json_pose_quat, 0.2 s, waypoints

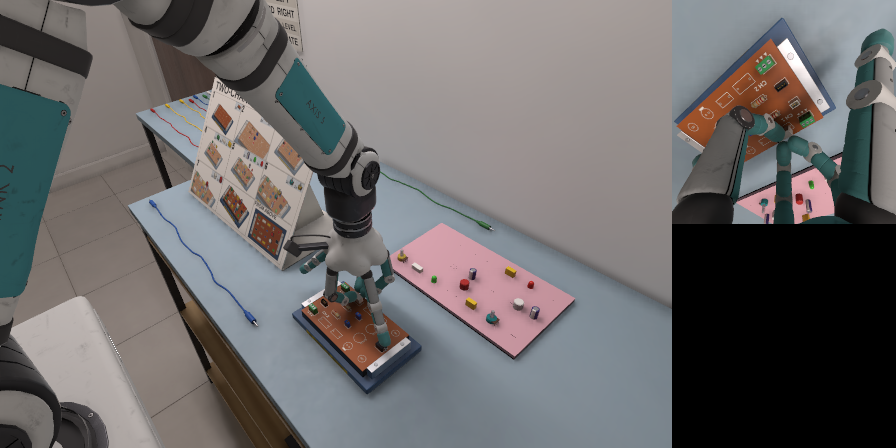R 522 84 844, 0 -2 -100, 100 -1 0, 8, tips 0 -12 133, 110 -36 132, 7 9 133, -7 9 134, -104 -34 136. Base. Camera 195 -317 1403, 47 64 -61, 77 -63 -7
{"arm": {"position": [0.522, 0.084, 0.844], "rotation": [0.007, 0.712, 0.702, -0.010], "gripper": 0.008, "thumb": [0.000, -0.012, 0.133], "index": [0.110, -0.036, 0.132], "middle": [0.007, 0.009, 0.133], "ring": [-0.007, 0.009, 0.134], "little": [-0.104, -0.034, 0.136]}, "base": [0.000, 0.000, 0.000]}

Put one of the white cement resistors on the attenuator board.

{"arm": {"position": [0.522, 0.083, 0.842], "gripper": 0.004, "thumb": [0.000, -0.011, 0.132], "index": [0.110, -0.035, 0.132], "middle": [0.006, 0.008, 0.132], "ring": [-0.006, 0.007, 0.132], "little": [-0.109, -0.036, 0.132]}}
